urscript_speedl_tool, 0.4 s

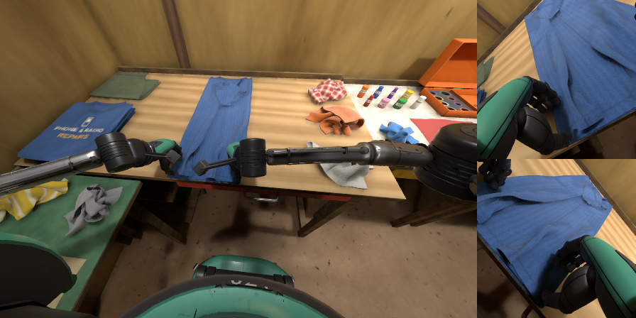R -15 433 284, 0 100 2, -24 -2 97, 46, tips 15 17 124, 21 77 125, 4 78 125, -12 78 122, -28 80 109. L -218 434 302, 0 100 1, -11 1 -99, 45, tips 15 -17 124, 21 -77 125, 4 -77 125, -13 -78 122, -28 -79 109. Base. Head 6 46. Camera 1281, -1 80 60, 100 1 0

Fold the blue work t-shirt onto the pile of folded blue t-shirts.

speedl(in_tool([0.002, -0.003, 0.028, 0.00, 0.00, 0.00]), a=5) # right
rq_move(133) # right
set_thumb([0.000, 0.000, 0.000]) # right
set_index([0.000, 0.000, 0.000]) # right
set_middle([0.000, 0.000, 0.000]) # right
set_ring([0.000, 0.000, 0.000]) # right
set_little([0.000, 0.000, 0.000]) # right
speedl(in_tool([0.002, 0.002, 0.030, 0.00, 0.01, 0.02]), a=5) # left
rq_move(134) # left
set_thumb([0.000, 0.000, 0.000]) # left
set_index([0.000, 0.000, 0.000]) # left
set_middle([0.000, 0.000, 0.000]) # left
set_ring([0.000, 0.000, 0.000]) # left
set_little([0.000, 0.000, 0.000]) # left
set_base([0.000, 0.000, 0.000])
set_head([0.00, 0.00])
